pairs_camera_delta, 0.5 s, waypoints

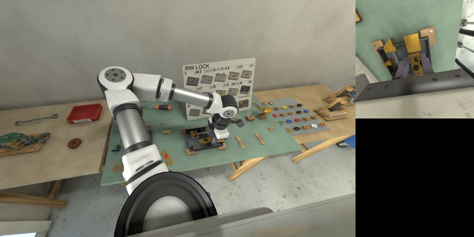R 176 101 594, 0 64 77, 17 76 -63, 30. Base. Head -10 50. Camera 550, 0 -64 -77

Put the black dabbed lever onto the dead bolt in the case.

position x=+0 y=+6 z=+8 grip=+15 | base forward=+0 left=+0 turn_left=+0.0 | head pan=-0.1 tilt=+0.0
